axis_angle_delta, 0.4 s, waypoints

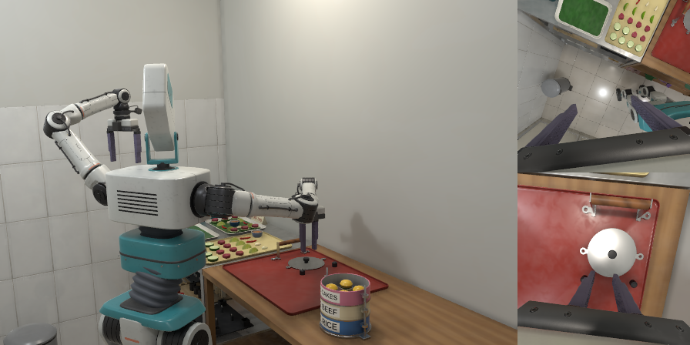R 584 -298 914, 0 1 -100, 82 -57 -1, 42. L 299 395 1285, 0 0 -100, 0 -100 0, 128. Base. Camera -1226 -1109 1568, 86 49 -17, 49 -87 -3

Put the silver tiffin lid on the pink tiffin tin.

right position: 4.5 3.4 -2.7; rotation: -0.15 -0.01 0.99 3.2
left position: 0.0 0.0 0.0; rotation: -0.85 0.53 0.03 0.1
base: 0.0 0.0 0.0
